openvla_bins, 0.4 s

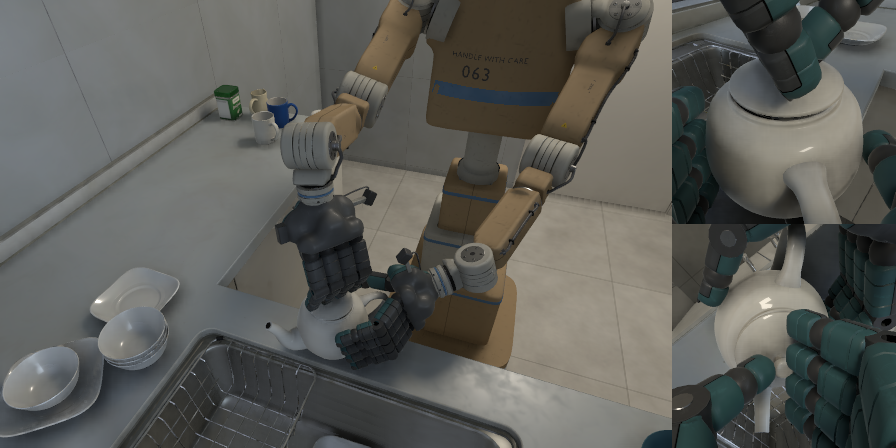R -14 113 772, 10 87 48, 52 37 -77, 8, tips 0 -21 180, 43 13 183, 14 13 183, -14 13 183, -43 12 183. L 22 182 831, -92 37 8, -18 -63 76, 128, tips 0 80 181, 43 -75 184, 14 -75 184, -14 -75 184, -43 -75 184. Camera 738, -4 -77 -63

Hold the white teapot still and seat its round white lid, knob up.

129 133 133 128 128 128 0 128 128 128 128 128 128 128 128 128 128 128 128 128 128 128 128 128 128 128 128 128 185 128 128 128 128 128 128 128 128 128 128 128 128 128 128 128
